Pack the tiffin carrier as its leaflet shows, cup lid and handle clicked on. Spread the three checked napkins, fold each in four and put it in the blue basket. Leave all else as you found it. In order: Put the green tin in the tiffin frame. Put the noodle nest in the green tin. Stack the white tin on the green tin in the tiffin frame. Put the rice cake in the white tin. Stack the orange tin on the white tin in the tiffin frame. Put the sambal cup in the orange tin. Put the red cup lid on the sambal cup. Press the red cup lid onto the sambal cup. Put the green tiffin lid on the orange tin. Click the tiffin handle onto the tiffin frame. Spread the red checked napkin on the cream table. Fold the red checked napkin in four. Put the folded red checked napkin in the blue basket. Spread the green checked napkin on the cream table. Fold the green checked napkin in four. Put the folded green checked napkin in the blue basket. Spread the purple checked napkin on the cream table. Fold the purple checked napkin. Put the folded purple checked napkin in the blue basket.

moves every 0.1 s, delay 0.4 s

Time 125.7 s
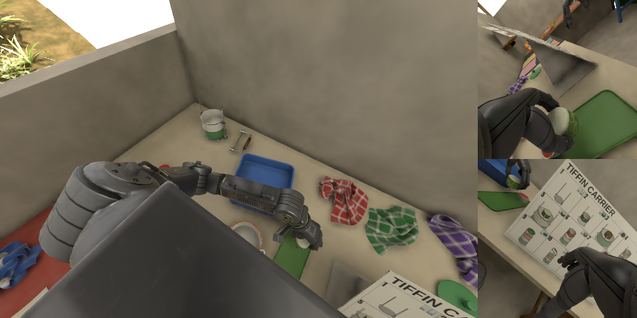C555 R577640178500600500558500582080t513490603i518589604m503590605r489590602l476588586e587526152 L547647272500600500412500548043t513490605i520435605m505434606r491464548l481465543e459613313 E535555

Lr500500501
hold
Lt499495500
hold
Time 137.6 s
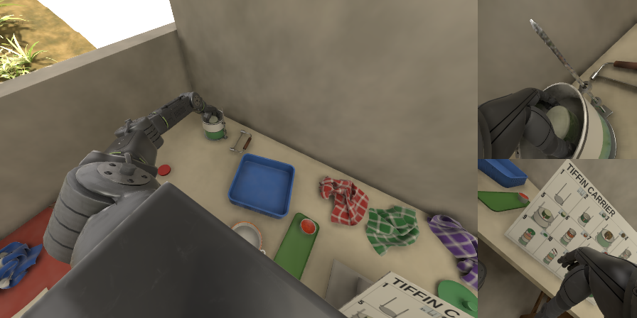C555 R578640178500600500558500582080t513490603i518589604m503590605r489590602l476588586e588526152 L461647417500600500440500420063t513499605i520424605m505424605r491465552l482467548e425585330 E535555

Lr500501501
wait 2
L500493499r500500501
L499487499
L499477499499500501500
L499470499
L500465499
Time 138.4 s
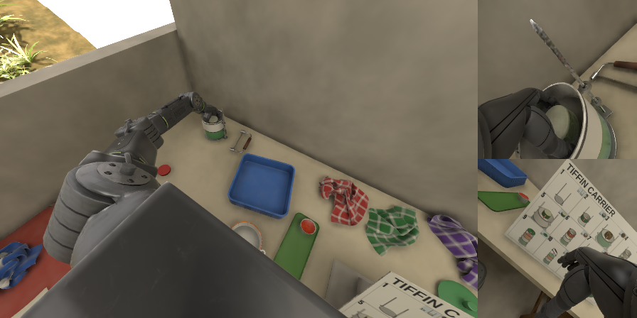C555 R577640178500600500558500582080t513490603i518589604m503590605r489590602l476588586e588526152 L461646417500600500440500420063t513499605i520423606m505423605r492466555l482468550e424585330 E535555

L498464498
L495469491
L490475483
L486482475
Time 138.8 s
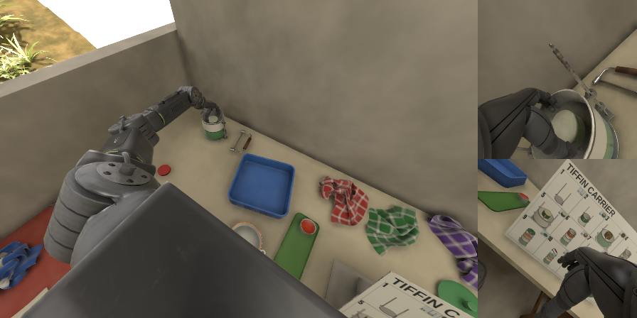C555 R578640178500600500558500582080t513490603i518589604m503590605r489590602l476588586e588526152 L461638417499600500441499420063t513499605i520423606m505423605r492466556l482468550e421581330 E535555

L485485471500501499500
L486490468500502499500
L487493466500503499500
L488495465500503500500
